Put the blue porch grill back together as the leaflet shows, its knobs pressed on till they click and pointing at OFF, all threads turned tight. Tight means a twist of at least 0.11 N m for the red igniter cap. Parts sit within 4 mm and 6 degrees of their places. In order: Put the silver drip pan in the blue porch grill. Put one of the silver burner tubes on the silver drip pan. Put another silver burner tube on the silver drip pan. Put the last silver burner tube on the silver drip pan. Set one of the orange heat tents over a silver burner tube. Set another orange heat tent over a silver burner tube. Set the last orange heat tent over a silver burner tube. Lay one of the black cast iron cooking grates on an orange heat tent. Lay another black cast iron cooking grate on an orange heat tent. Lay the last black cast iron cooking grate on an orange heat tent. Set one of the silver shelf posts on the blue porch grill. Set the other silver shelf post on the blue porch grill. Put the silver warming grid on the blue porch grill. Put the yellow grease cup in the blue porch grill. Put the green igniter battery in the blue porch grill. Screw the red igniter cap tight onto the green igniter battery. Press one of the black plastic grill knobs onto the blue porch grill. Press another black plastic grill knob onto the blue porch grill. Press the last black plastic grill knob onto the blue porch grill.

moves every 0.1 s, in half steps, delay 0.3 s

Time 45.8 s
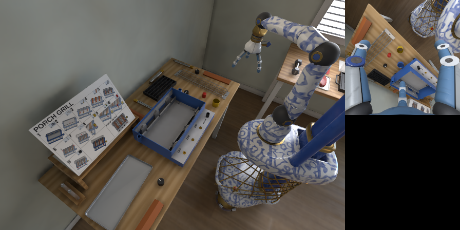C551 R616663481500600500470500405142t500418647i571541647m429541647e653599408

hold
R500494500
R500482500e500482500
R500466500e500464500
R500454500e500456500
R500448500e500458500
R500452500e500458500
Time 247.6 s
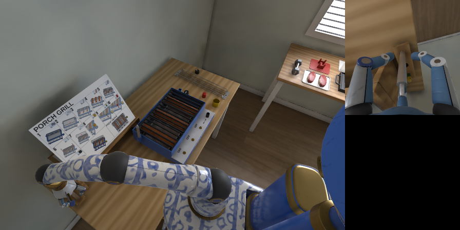C551 R392734314501600500402501478044t500470646i526515646m474515646e464634306

hold
Rt500504500i497498500m504498500
Rt500504500i497498500m504498500
Rt500504500i497498500m504498500
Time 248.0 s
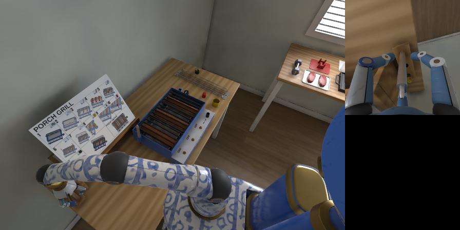C551 R392734314500600500402500478038t500474646i524514646m477514646e464634306

Rt500504500i497498500m504497500
Rt500504500i497498500m504497500
Rt500504500i496498500m504497500
Rt500504500m504498500
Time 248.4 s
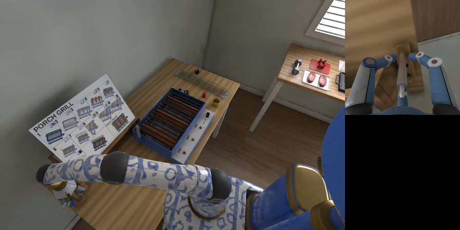C551 R392734314500600500402500478030t500478646i521512646m481512646e464634306

Rt500504500i496498500m504498500
Rt500504500i496498500m504498500
Rt500504500m504498500
Rt500504500i496498500m504497500
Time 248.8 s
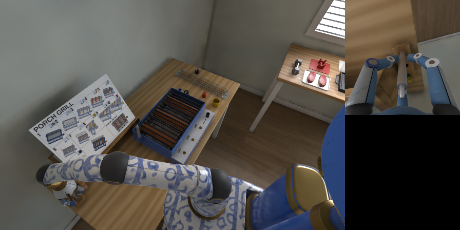C551 R392734314500600500402500478019t500484646i517510646m486508647e464634306

Rt500499500i496498500m500499500
Rt500501499i498499499m503498498
Rt500506497i494496496m509495495
Rt500509496i492495495m511494494
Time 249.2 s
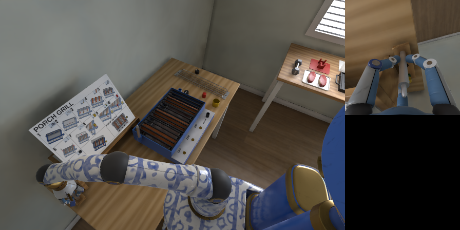C551 R392734314500600500402500478013t500486647i514508647m488507647e464634306

hold
Rt500507497
hold
Rm509494495
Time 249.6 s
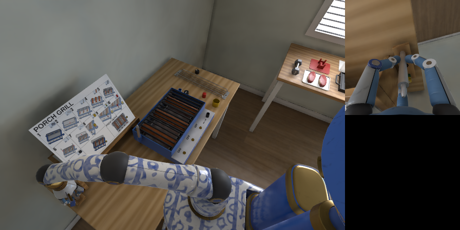C551 R392734314501600500402500478011t500487646i513507646m489507646e464634306

hold
R500492500
R500466500e508482492
R504432502
R521404507500502500500
R543394516500504500500
R575408527500508500500t500508496i490495495m511493494
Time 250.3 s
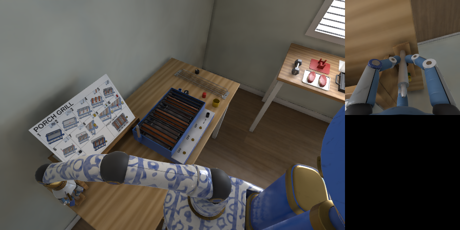C551 R392729314501600500402500478011t500487646i513507646m489507646e465630305

R600428535501512498500t500510496i488494494m512492493
R614438539501512498500t500510495i488494493m512492492
R618442538499512497500
R618442538499514497500
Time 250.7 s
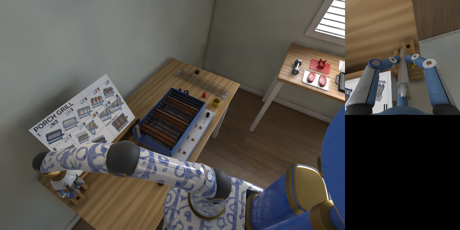C551 R404709318500600500402500483011t500487646i513507646m489506646e479608305

R612444538501514498500
R597452532501510498500
R576462525499508497500
R541480515
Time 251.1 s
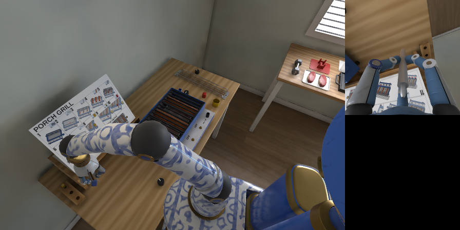C551 R425698325499600500400499491011t500487646i513507646m489506646e494594307

R515494506
R502500501
R500500500501500498500
hold
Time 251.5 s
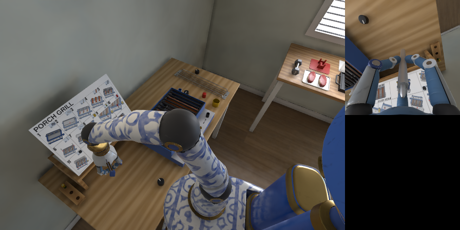C551 R441690331499600499400499497011t500487646i513507646m489506646e508586308

B499497500
B497493500
B495487500
B494482500
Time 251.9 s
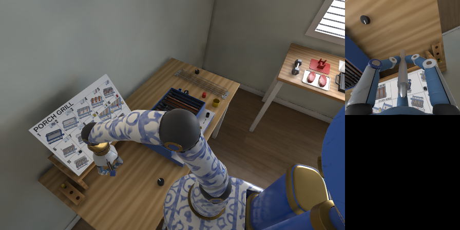C551 R441690331500600500400500497011t500487646i513507646m489506646e508586308

B492477500
B490472500
B488468500
B487464500
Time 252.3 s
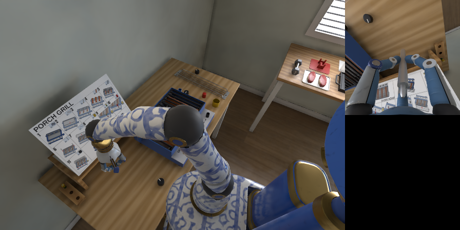C551 R445690336500600500400500497011t500487646i513507646m489506646e512586314

B486460500
B485457501
B484454501
R500498500 B483452500
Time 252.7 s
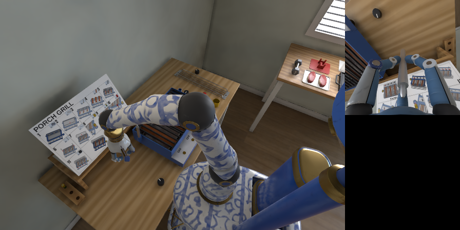C551 R453690346500600500400500497011t500487646i513507646m489506646e519586324

B483451500
B482450500
B482450500
B482449500
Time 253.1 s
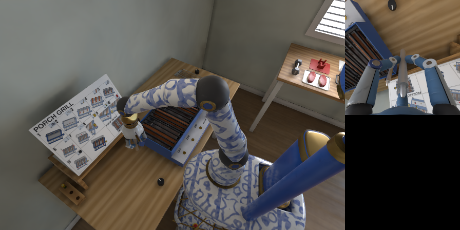C551 R467690365500600500400500497011t500487646i513507646m489506646e535586345

B482450501
B483451501
B484454500
B484456500
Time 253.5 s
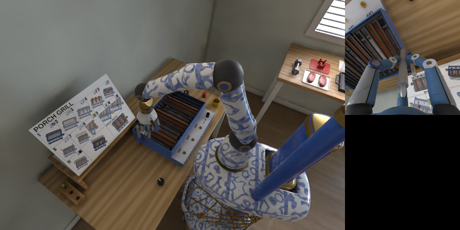C551 R481690384500600500400500497011t500487646i513507646m489506646e549586364

Rt500510495i488493493m511492493 B485459500
B486461500
B488466500
B490470500
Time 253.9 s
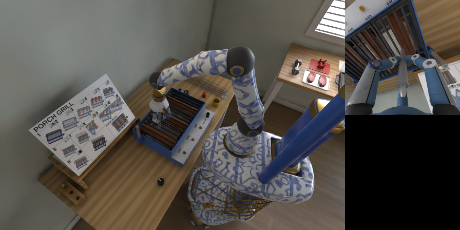C551 R493690401500600500400500496011t500487646i513507646m489506646e561586380

B491475500
B492479500
B494484500
B497490501
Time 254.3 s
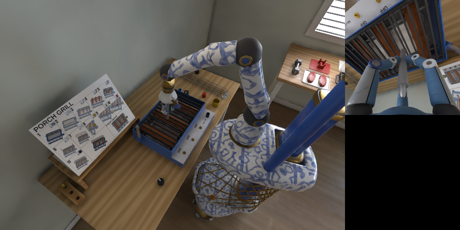C551 R502690412500600500400500496011t500487646i513507646m489506646e568586389

B499496500
hold
hold
hold
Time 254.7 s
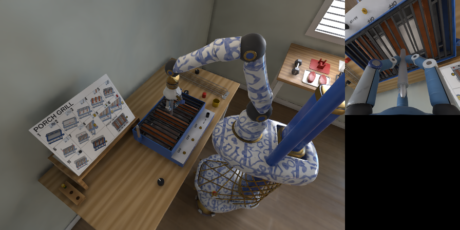C551 R506690418500600500400500496011t500487646i513507646m489506646e572586396

R506502526500508500500
R512504555500516500500
R519506584500522500500
R523506601500526500500
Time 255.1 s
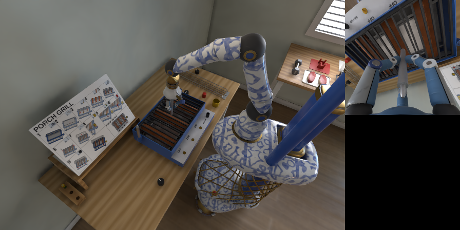C551 R506690419500600500400500497011t500487646i513507646m489506646e572586396

R524508610500530500500
R525508612500530500500
R524508614502530501500
R526508615502532501500
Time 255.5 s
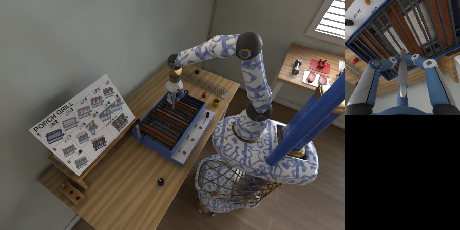C551 R510692437500600499401500515011t500487646i513507646m489506646e570588403

R526510610502532501500
R523508605502528501500
R519506586502522501500
R514506560500516500500
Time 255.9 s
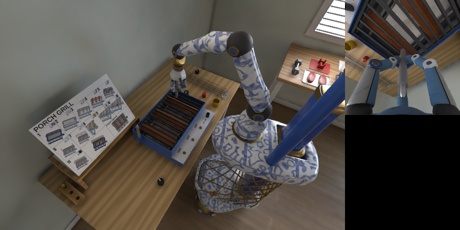C551 R516694462500600499407501538011t500487646i513507646m489506646e565593413

R508502534500510500500
R505500515
R502498505502502501500
hold
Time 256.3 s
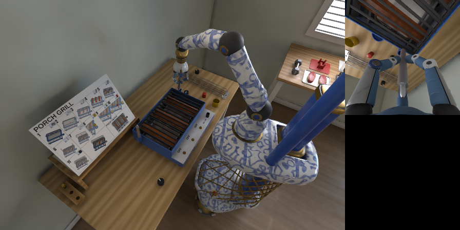C551 R519695478500600499414501550011t500487646i513507646m489506646e563597420

hold
hold
R500500500
hold
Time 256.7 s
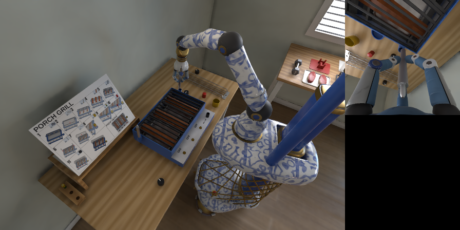C551 R519695480500600499415500553011t500487646i513507646m489506646e563598421

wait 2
R507506505498500499500
R511516511496498498500
R507526509496498498500
R501534503
R501536498
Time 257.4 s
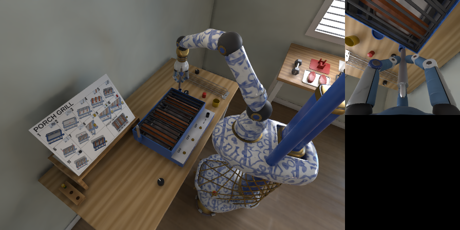C551 R521697481500600498415501552011t500487646i513507646m489506646e562599422

R501538498m510492494
R500538500
R500534500t500507496i492496496m506494497
R500520500
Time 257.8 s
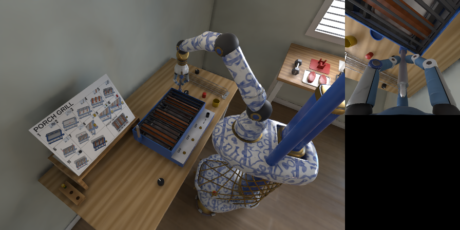C551 R521705481501600497414502552011t500487646i513507646m489506646e560602425

Rm507494496
Rt500508496i491494495m509494495
Rt500509496i490494495m511493494
Rt500510495i489493494m512493493
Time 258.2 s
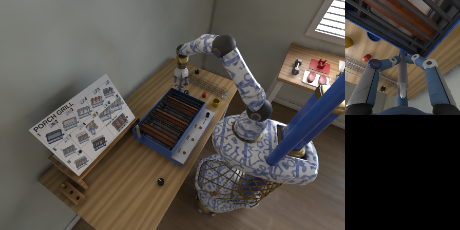C551 R521709482501600497414502552011t500487645i513508646m488506647e559604426

hold
Rt500508496i491495495m509495495
Rt500503499i497498499m503498499
Rt500499500i501500500m499500500
Rt500498500i501501500m499501500
Rt500498500i501501500m498501500
Rt500498500i502501500m498501500
Rt500494500i505503500m494504500
R500500500t500490501i509505501m490506500
Rt500491501i507504501
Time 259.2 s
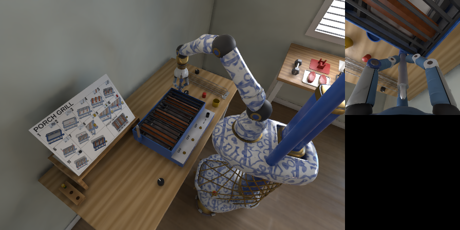C551 R521710482501600497414502552015t500485646i515509646m486507647e559604426

Rt500494500m495504500
Rt500497500m498502500
hold
hold
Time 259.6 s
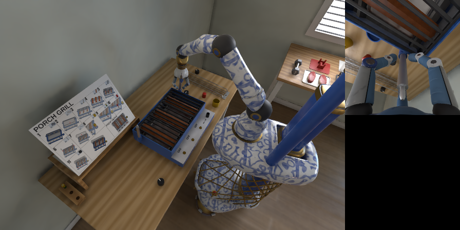C551 R521710482501600497414502552034t500475647i522513647m478512647e559604426

hold
R500470500t500494500i505503500m495503500
R500438500t500489500i510506500m491506500
R500408500t500485500i514508500m487508500
R503396503500504500500t500483500i516509500m485509500e523472475
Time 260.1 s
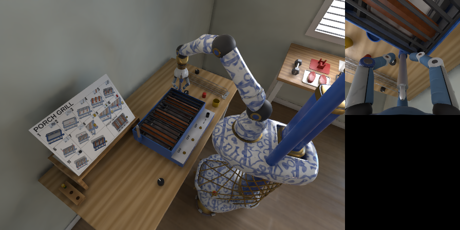C551 R521708482501600497414502552039t500472647i524514647m476514647e559603425

R518416520500518500500t500482500i516509500m484509500
R533450540501534498500t500482500i516509500m483509500
R548506561499548497500t500482500i516509500m483509500
R556552573501556498500t500483500i516509500m484510500
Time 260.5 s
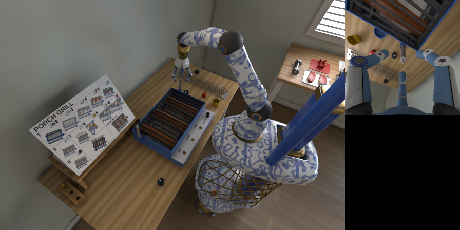C551 R522688483500600498417501556078t500452647i541524647m460523647e564597421

R561570577503560499500t500485499i515508499m486509499
R562570575503560499500
R557564567503554499500t500495500
R547556559503546499500
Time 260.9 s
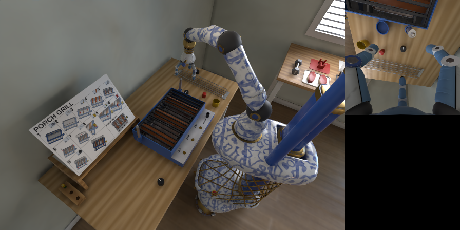C551 R534695498501600498446502584123t500430647i560534647m440535647e563603430

R537544546503536499500m499500500
R530534536502528501500
R534540542502534501500
R544552555503544499500
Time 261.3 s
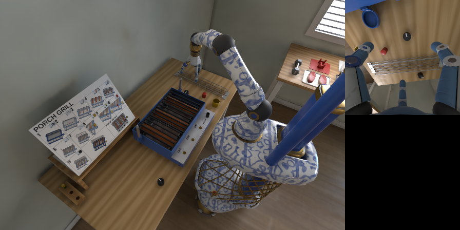C551 R544708511501600498479502598134t500425647i565537646m436538646e562612440

R552564567503552499500
R559570572504558500500
R562572575504560500500
R559568572504558502500
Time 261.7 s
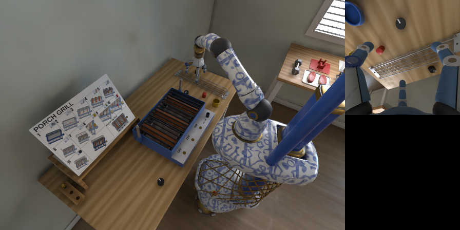C551 R553718522501600498510502599134t500425647i565537646m435538646e563622450

R547556559504546502500
R533540542502534501500
R518522525502520501500
R508510512502508501500
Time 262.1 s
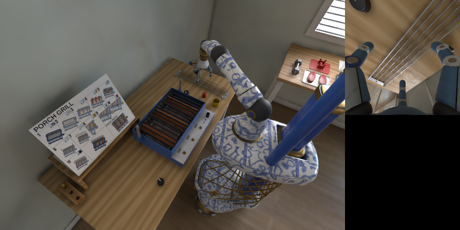C551 R565733537500600499550500587134t500425647i565537646m435538646e569639462

R505502504
hold
hold
hold
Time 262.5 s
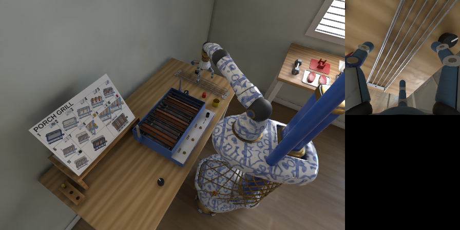C551 R568736541500600500558500582134t500425647i565537646m435538646e572644465

hold
R500514500501502498500
R500528500
R499536502500502500500
R500534500
